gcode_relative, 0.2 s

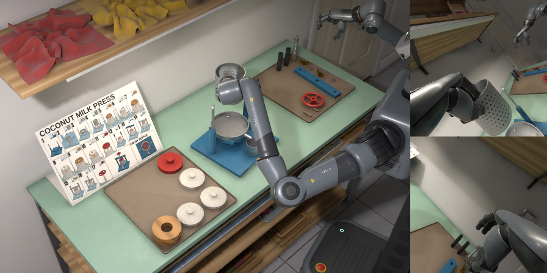R 489 -403 1067, 35 0 -94, 94 0 35, 66, tips 17 5 123, 27 88 125, 6 88 125, -13 40 66. L 607 174 1118, 25 -40 -88, -47 74 -47, 0, tips 17 -38 123, 24 -54 124, 6 -52 124, -14 -43 56. Base. Camera -81 1382 2236, 39 -59 -70, -83 -55 0

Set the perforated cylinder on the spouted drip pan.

T1 G91 G1 X0.0 Y0.0 Z0.0 A0.0 B0.0 C0.0 S66.7
T2 G91 G1 X1.4 Y2.5 Z-47.5 A0.0 B0.0 C-1.0 S0.0
